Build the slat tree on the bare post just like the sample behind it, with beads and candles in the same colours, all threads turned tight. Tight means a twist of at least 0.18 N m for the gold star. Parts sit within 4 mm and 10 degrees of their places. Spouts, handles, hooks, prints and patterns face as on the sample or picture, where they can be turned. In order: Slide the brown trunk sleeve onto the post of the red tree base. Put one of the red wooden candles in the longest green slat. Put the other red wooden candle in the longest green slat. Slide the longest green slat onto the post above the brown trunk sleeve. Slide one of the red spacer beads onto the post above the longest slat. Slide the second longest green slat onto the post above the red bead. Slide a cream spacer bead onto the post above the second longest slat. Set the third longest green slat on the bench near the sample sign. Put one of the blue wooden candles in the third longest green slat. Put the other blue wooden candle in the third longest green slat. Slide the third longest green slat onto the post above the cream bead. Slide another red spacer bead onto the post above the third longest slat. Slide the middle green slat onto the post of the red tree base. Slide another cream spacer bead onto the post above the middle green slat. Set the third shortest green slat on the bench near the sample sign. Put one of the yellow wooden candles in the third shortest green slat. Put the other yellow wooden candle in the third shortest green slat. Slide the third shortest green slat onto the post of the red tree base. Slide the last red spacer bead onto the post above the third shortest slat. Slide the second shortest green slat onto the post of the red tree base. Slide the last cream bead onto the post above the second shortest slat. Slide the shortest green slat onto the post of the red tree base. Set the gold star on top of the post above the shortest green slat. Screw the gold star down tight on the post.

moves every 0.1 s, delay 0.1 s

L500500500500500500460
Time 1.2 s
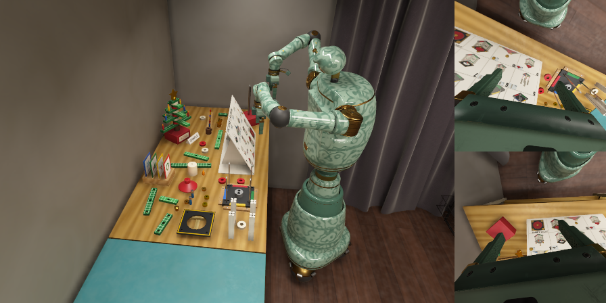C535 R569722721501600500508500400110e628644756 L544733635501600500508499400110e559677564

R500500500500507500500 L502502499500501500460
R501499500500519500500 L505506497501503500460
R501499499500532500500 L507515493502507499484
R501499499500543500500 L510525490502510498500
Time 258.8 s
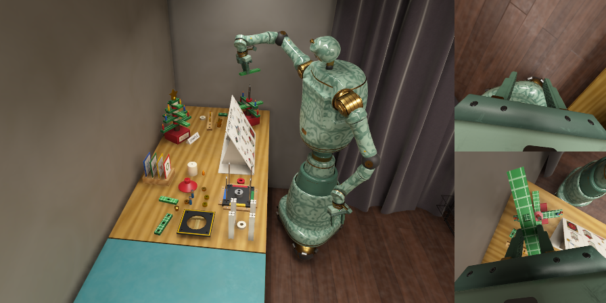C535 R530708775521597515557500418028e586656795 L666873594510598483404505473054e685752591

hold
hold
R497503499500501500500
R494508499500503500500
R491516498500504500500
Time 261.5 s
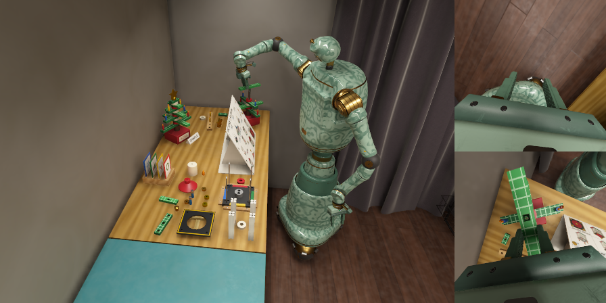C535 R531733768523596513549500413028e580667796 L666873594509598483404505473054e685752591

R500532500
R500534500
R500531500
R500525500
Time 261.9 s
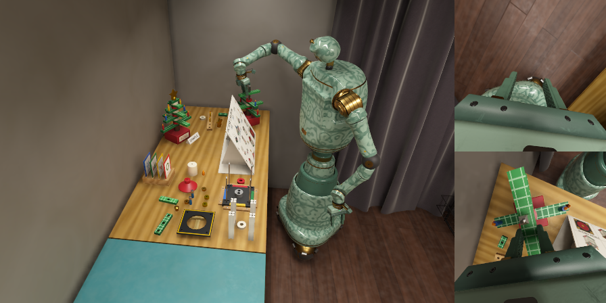C535 R531746768523596513549500413028e577671795 L666873594509598483404505473054e685752591

R500517500
R500511500
R500505500
hold
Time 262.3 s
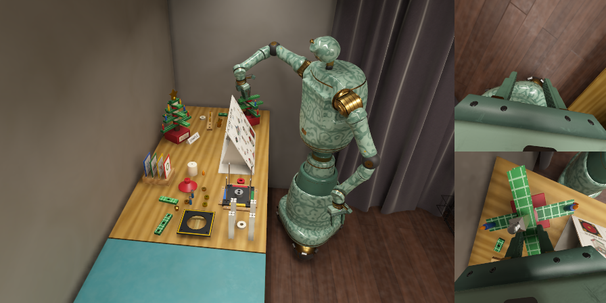C535 R531752768523596514549500413028e576672794 L666873594509598483404505473054e685752591

hold
R500502500
R500500500499500501510
hold
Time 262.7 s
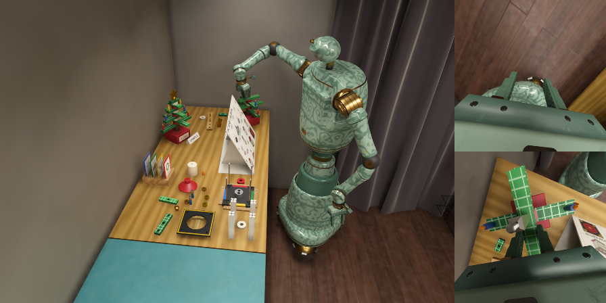C535 R531752768523596514549501413029e576672794 L666873594509598483404505473054e685752591

hold
R501499499
R500498499
R499492499
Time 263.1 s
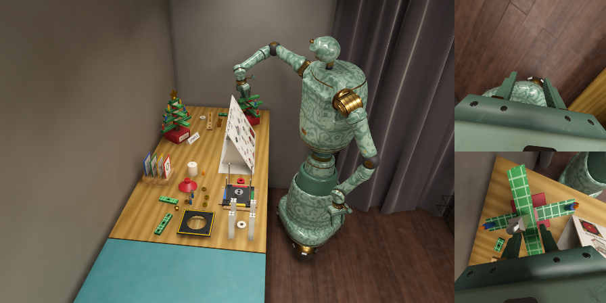C535 R531752768522597513549500413038e576672795 L666873594509598483404505473054e685752591

R497484498500500500503
R495472497
R495462497e503488499
R497454500500498500500
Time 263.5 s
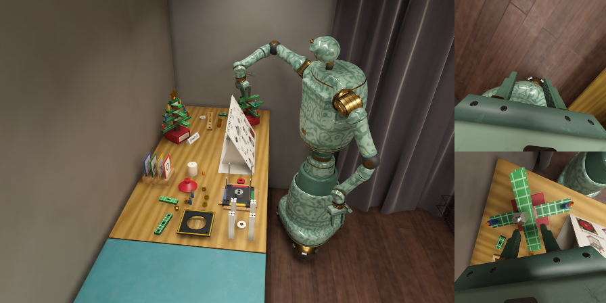C535 R529744767522597513549500413041e577668794 L666873594510598483404505473054e685752591

R500451505500496499500
R502450510500493499500
R503451515501490499500
R504455523501487498500
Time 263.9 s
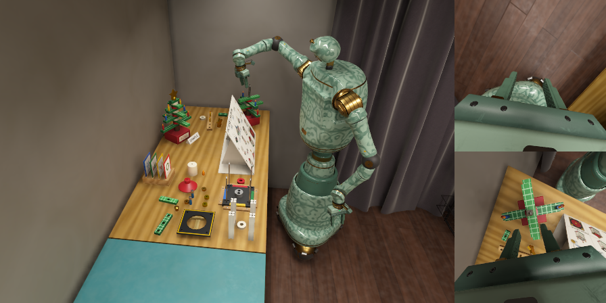C535 R529723769522597514556500417041e582660795 L666873594509598483404505473054e685752591

R505461529502485498500
R505471531502485498500
R505479530502486499500
R504487527502488499500e512496504
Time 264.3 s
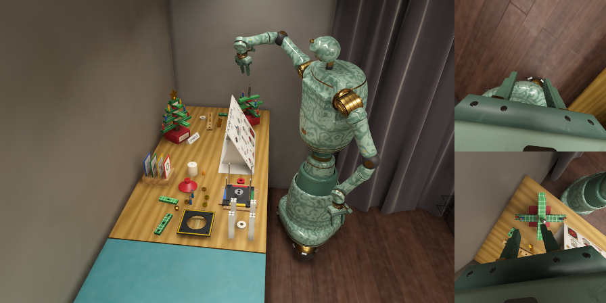C535 R530708781520596520571500430041e588654795 L666873594509598483404505473054e685752591

R504492523502490499500e509499504
R503496517501493499500
R502498511501496499500
R501499506
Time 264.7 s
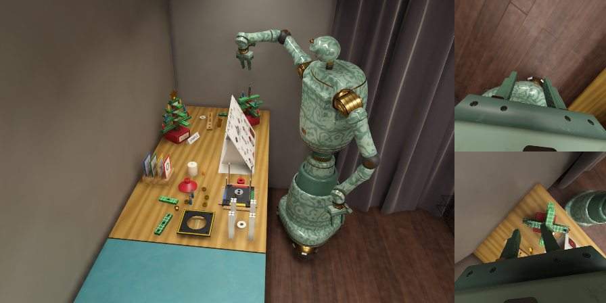C535 R532705790518595524580500440041e591654797 L666873594509598483404505473054e685752591

hold
hold
hold
B500499503
B501495513
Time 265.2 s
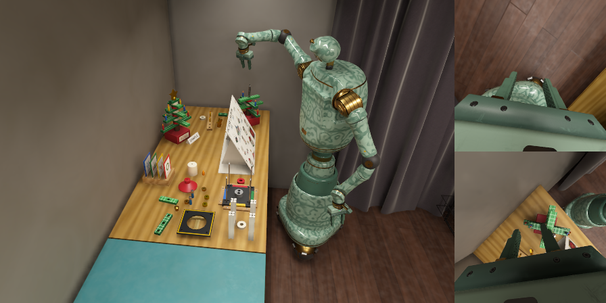C535 R532705791518595525580500440041e591653797 L666873594509598483404505473054e685752591

B502490528
B503485543
B504481554
B505478564
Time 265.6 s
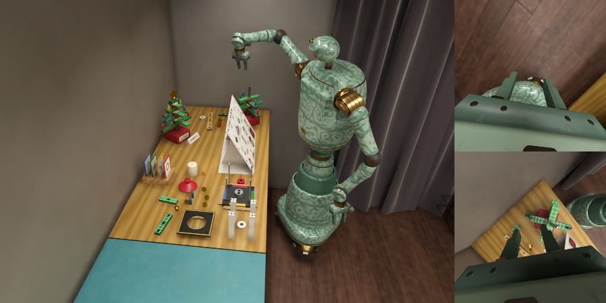C535 R519705783516595526585500448041e575653795 L671873600511598484407505464054e692752601

B506476570
B506474574
B506474574
B506475571
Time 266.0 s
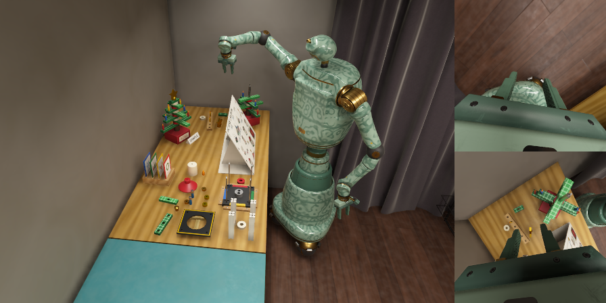C535 R495705763510595529594500467041e546653785 L682873615514598487416505446054e702752621

B506478564
B505481555
B503485543
B502489530
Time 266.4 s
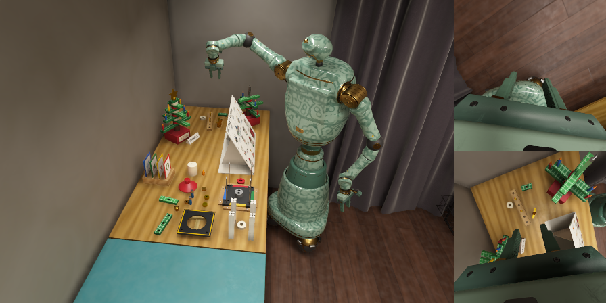C535 R477705742505595530599500484041e525653774 L687873630516598490427505431054e706752638

B501495515
hold
hold
hold
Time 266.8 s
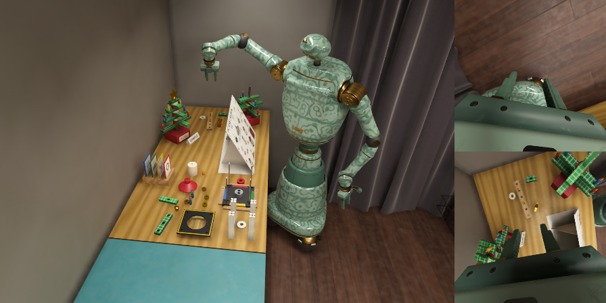C535 R474705736504595531599500488041e522653772 L688873633517598490430505428054e707752640

hold
hold
hold
R499499505500498500518
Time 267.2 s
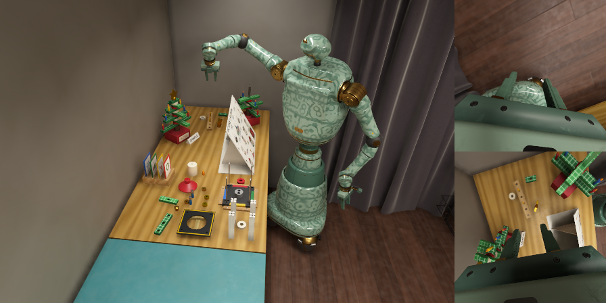C535 R474705737504595531599500488041e522653772 L688873633517598490430505429054e707752640

R496499512501495500500
R491499521501492500500
R488499528501488500500
R485503536502485501500
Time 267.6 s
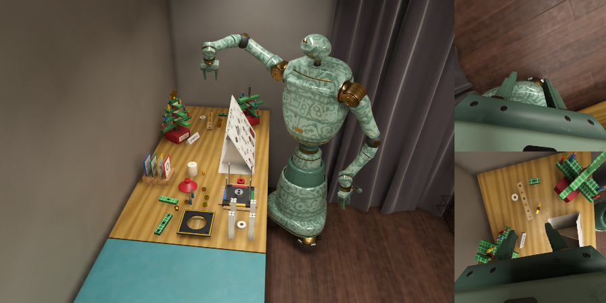C535 R471705743501595531600500497059e525654775 L688873633517598490430505429054e707752640

R483507542502483501500
R483514543502481501500
R483520541503481501500
R484526537503481501500
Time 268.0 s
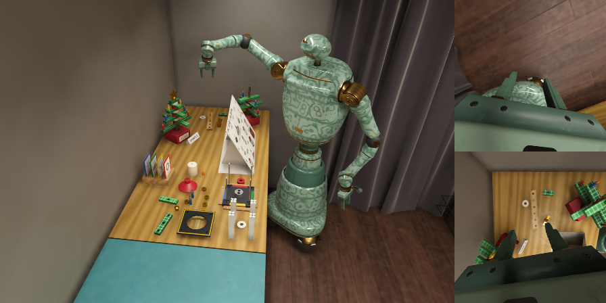C535 R464709760492594532597500523059e529659783 L688873633517598490430505429054e707752640

R485531533503481501500
R487536528502481502500
R488539525502481502500
R490541521502481502500
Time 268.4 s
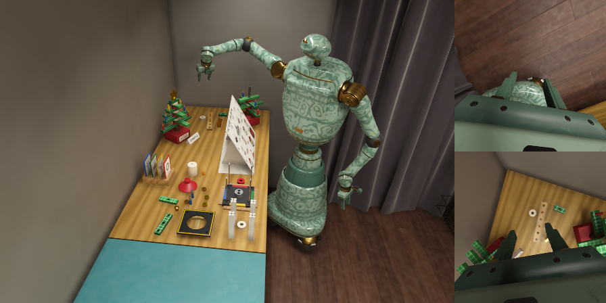C535 R458723773482593532587500549059e532665789 L688873633517598490430505429054e707752640

R491542518503481502500
R492544514502482502500
R493545512502482502500
R494546510502481502500
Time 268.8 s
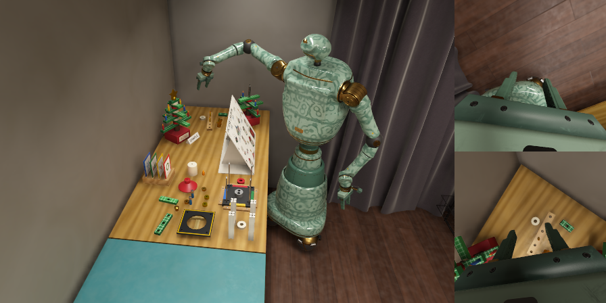C535 R454742780472592528571500571059e533669791 L688873633517598490430505429054e707752640

R495547507501481502500
R496549506501482502500
R496552505501483502500
R497553504501486502500
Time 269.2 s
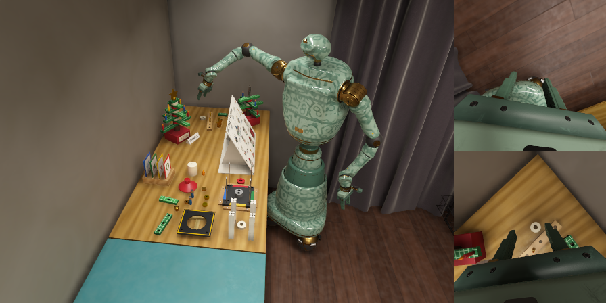C535 R452762784464591521549500587059e530676790 L688873633517598490430505429054e707752640

R498551502500490502500
R499544501500494501500
R500537501500496501500
R500527501
